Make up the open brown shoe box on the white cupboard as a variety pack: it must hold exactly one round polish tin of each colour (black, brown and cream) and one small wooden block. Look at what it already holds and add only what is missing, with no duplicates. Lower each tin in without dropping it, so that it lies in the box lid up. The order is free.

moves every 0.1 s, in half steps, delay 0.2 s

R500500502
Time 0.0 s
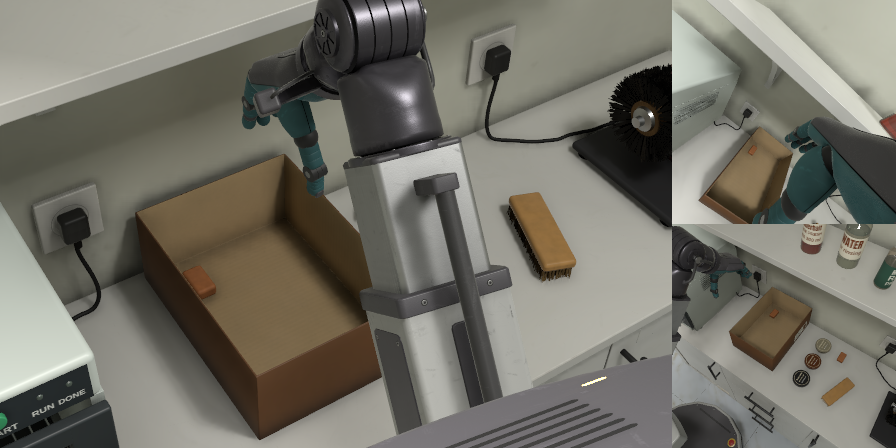C544 R488663446501600500446500584093t515490622i521603619m504605623r487605619l472601598e513631409

hold
Ri501500500r500493502l500498501
Ri502500500m501500500r500464501l501481507
Rm502500500r501442485l504457503
Rm502500500r503441464l509441481
Ri501500500r504464463l509454467
Rr502486474
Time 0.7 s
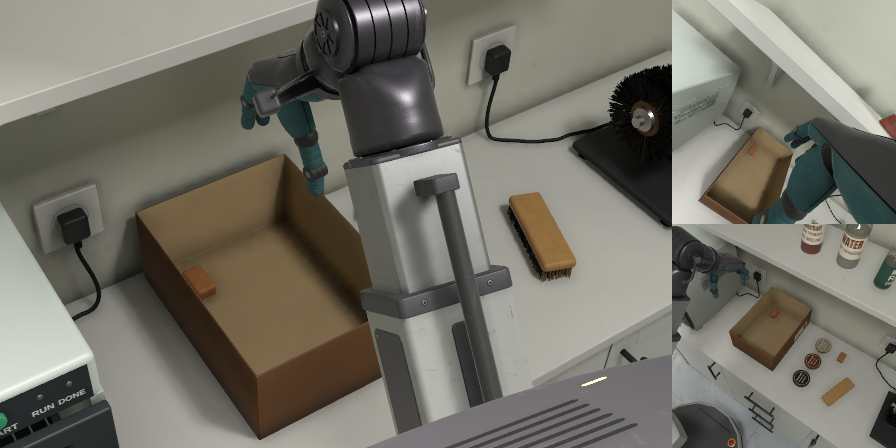C544 R488663446501600500446500584093t515490622i523603619m505605623r487568620l473580605e513631409

Rl503494489
Rr501499495l502498495
R508510510500502502500t500501500r501499497l501499497
R520526518500504502500t500514502i500494502m500493501r500499496l501499497
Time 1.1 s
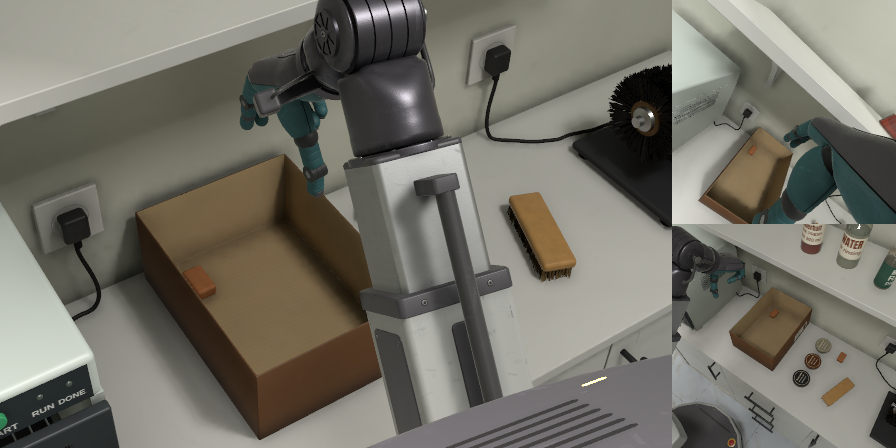C544 R488663446501600500446500584093t515490622i524603619m506605623r491532581l481533574e513631409

R536544531498508504500t500502500i500499500m500498500r500500498l501500499
R551560541498514508500t500508501i500497501m500496500l501500499
R559566549500518512500t500495499i500501500m500501500l500501500
R561568551500522512500t500496499m500501500
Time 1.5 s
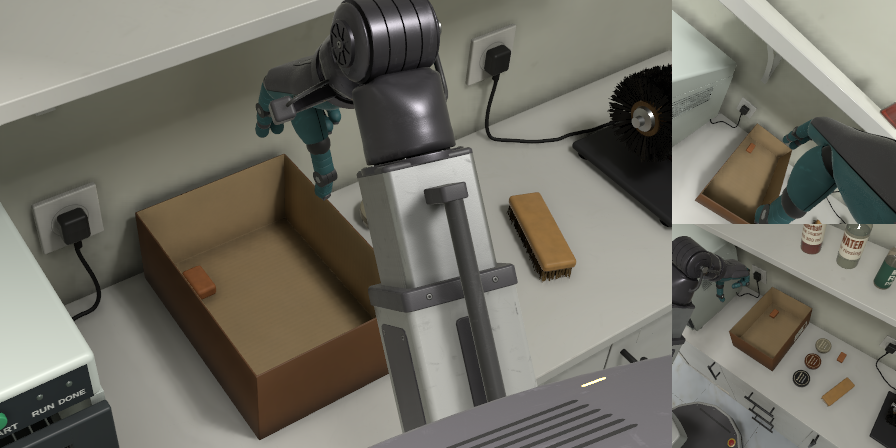C544 R493669450499600499448500586088t515498623i524600620m506601623r491531578l482532571e517636411

R561570555498524512500
R561570555498526514500
R563570557500528516500
R563568557500528516500
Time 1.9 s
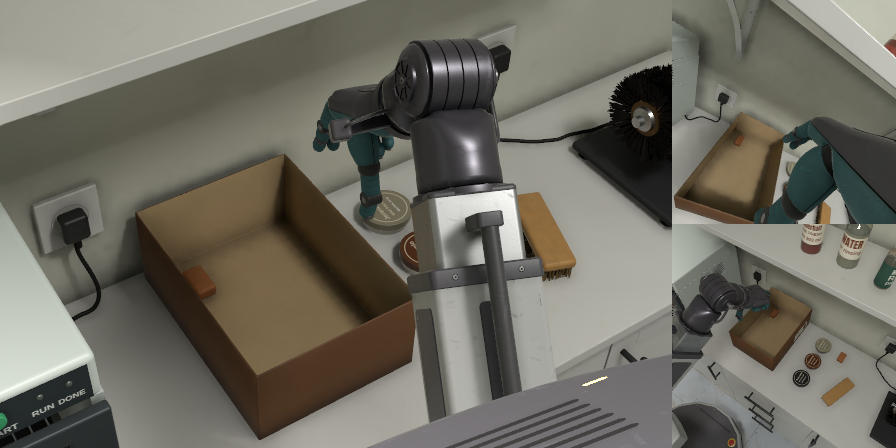C544 R506684460489599499463497593093t515494622i524601620m506602623r492532578l481533570e529651417

R561570555498528516500
R559570555498530516500
R561570555500530516500
R561570553500530516500
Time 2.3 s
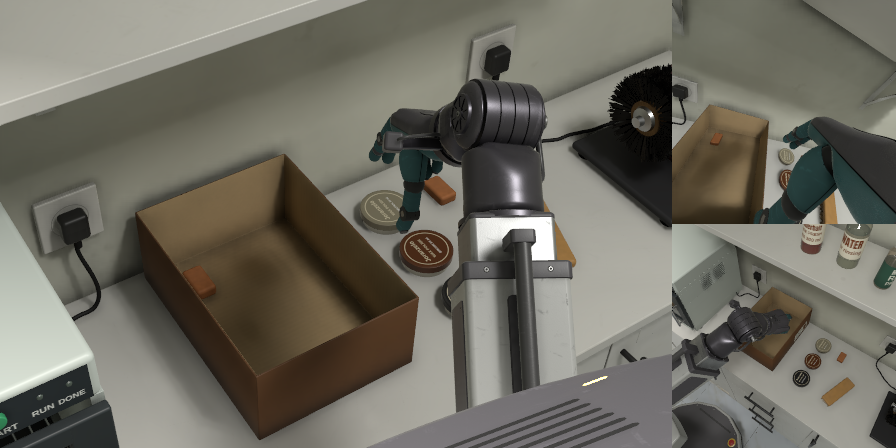C544 R520700472476597501483495598093t515493622i524601620m506602623r492532578l481533570e540666424

R561574551498530516500
R561578549498528514500
R559580543500526512500
R556584535500524512500
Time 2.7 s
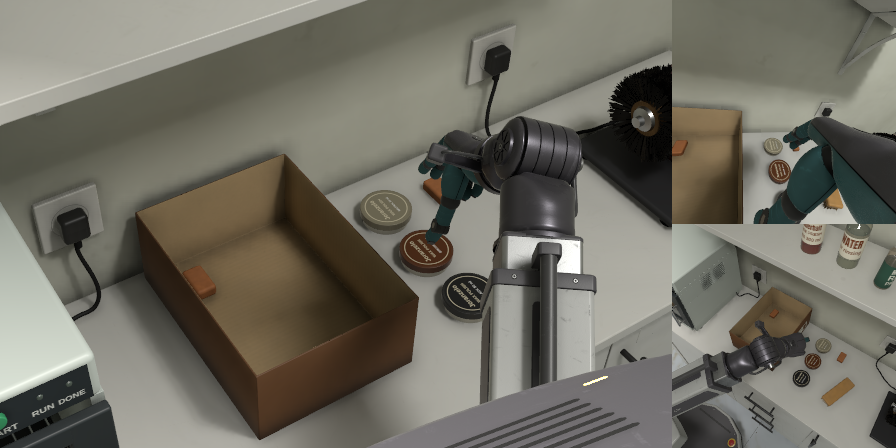C544 R533715484463593506506497600093t515493622i524601620m506602623r492532578l481533570e551680430

R554588527500522510500
R552590519500518508500
R546592509500514506500
R538590501500508502500
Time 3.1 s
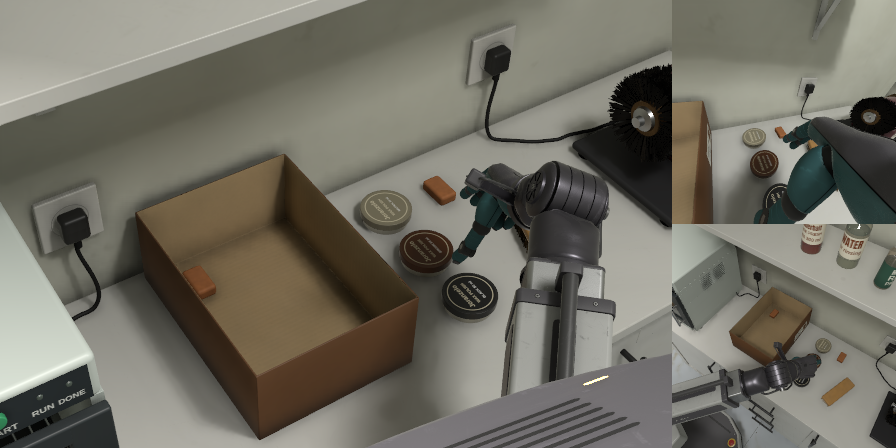C544 R546734492456589512524499597093t515493622i524601620m506602623r492532578l481533570e560696433

R524574496
R512552496
R504530498
hold
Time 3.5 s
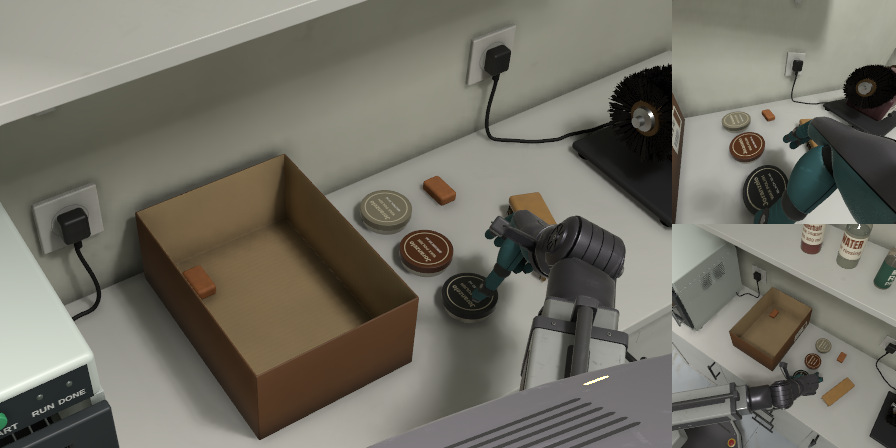C544 R554753492453587515530500595093t515493622i524601620m506602623r492532578l481533570e566712433

hold
R498500502
hold
hold
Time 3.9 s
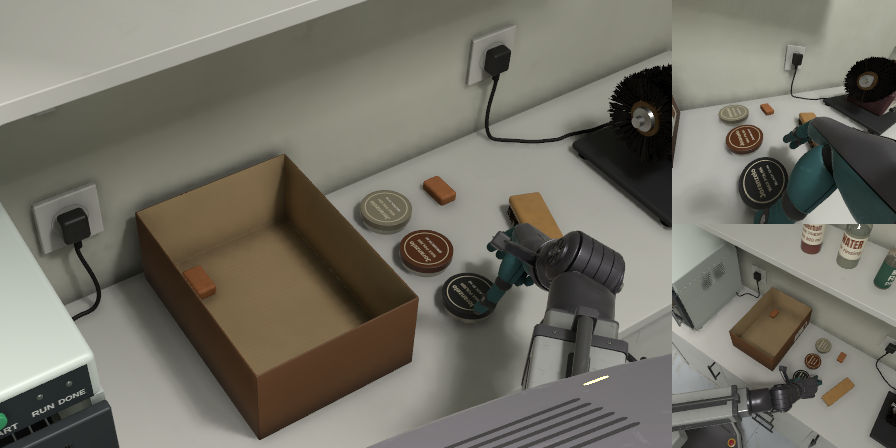C544 R555757491454588515530500595093t515493622i524601620m506602623r492532578l481533570e566715432

R498502504
hold
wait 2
R496502500
R494506500
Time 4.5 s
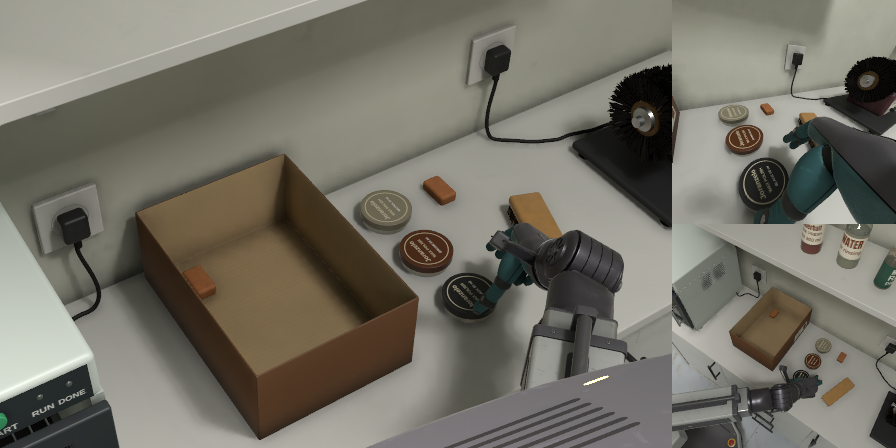C544 R555757492454588515530500595093t515493622i524601620m506602623r492532578l481533570e566715433

R494510502
R494512502
R494510500
R494510500498502502500
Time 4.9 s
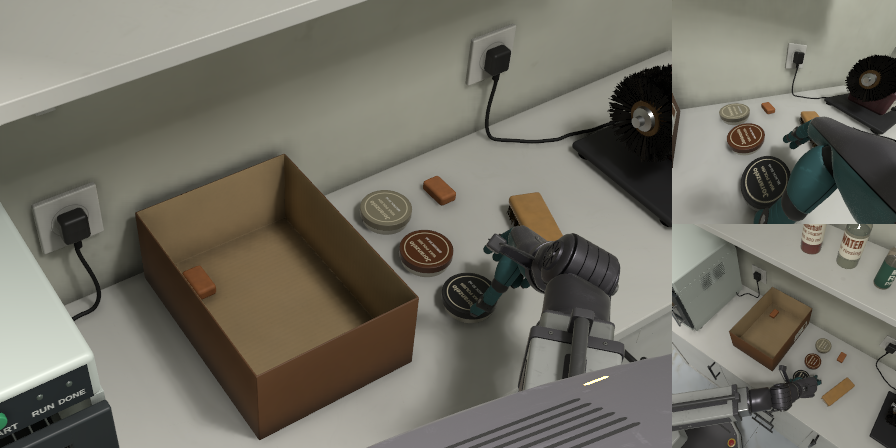C544 R554758492454588515530500595093t515493622i524601620m506602623r492532578l481533570e566716432

R494510502
R496510502500500500500
R496510502
R494510502
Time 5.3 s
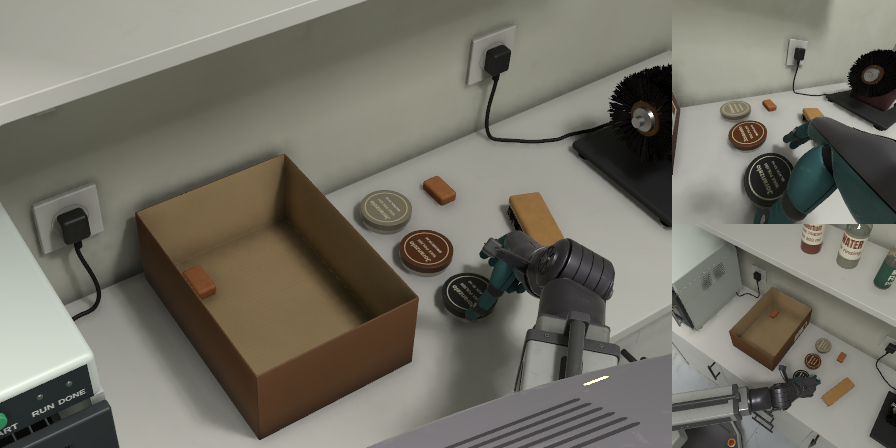C544 R553761492453587514531501595093t515493622i524601620m506602623r492532578l481533570e565717432

R494510502
R494510502
R494510502
R494510502
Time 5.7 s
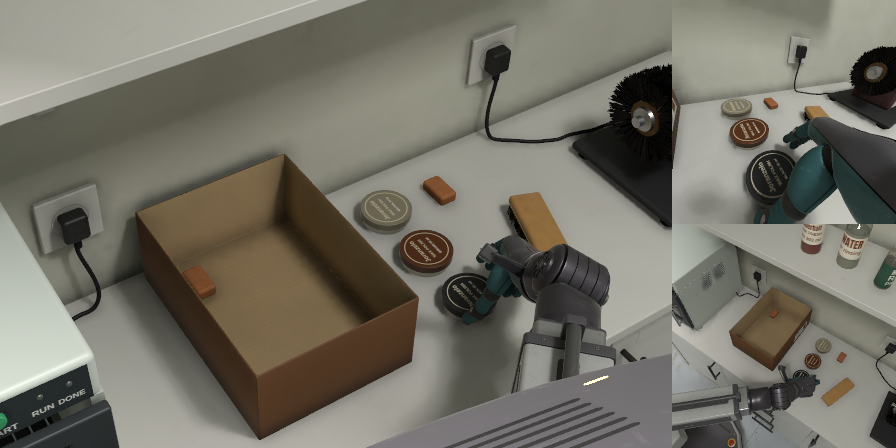C544 R552763492454587515531500595093t515493622i524601620m506602623r492532578l481533570e564719432

R494510502
R494512502
R494512502
R494510502
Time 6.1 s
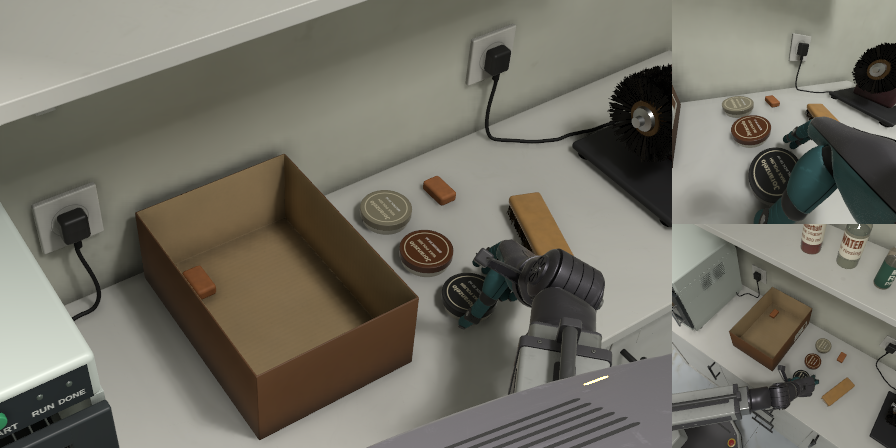C544 R551765492454587515531500595093t515493622i524601620m506602623r492532578l481533570e563721433

R494508502
R494508502
R494508502
R496506502
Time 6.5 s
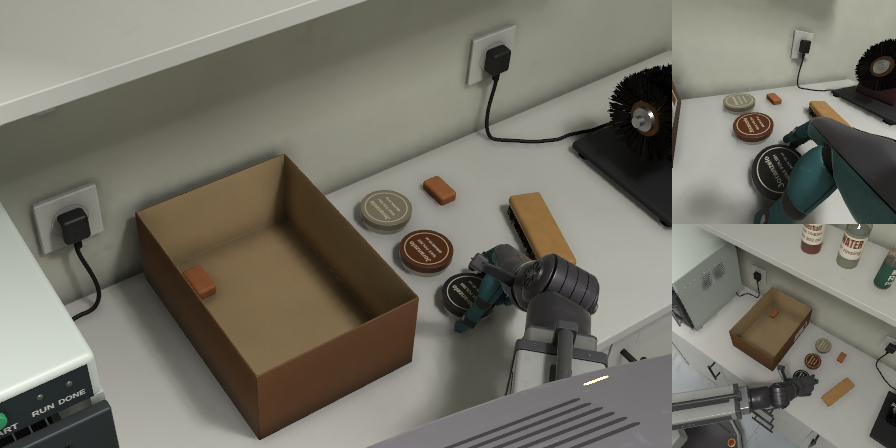C544 R550767492454587515530500595093t515493622i524601620m506602623r492532578l481533570e562723433

R498500502
hold
Rm500499500
hold
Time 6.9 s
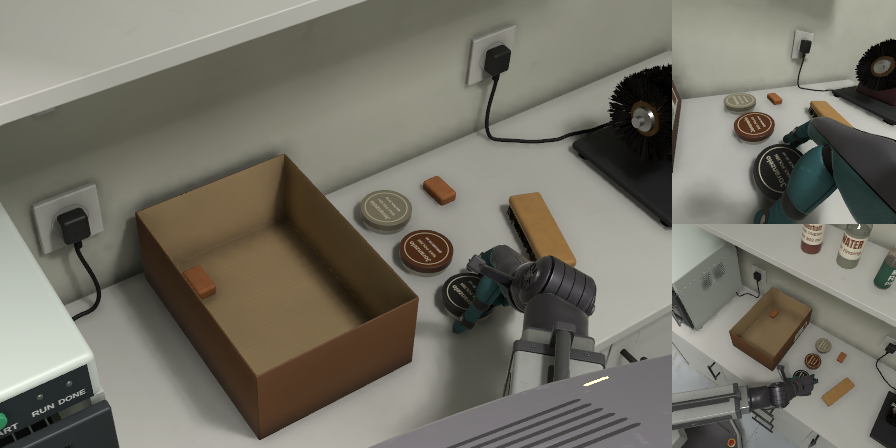C544 R549767492454587515531500595093t515493622i524601620m506603623r492532578l481533570e562723433

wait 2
R498498502t500503500i500497501m500497500
R496498504t500507500i500494502m500494500
Rt500509500i500491502m500491500
Rt500510500i500490502m500490500
R500500500t500511500i500490501m500489500
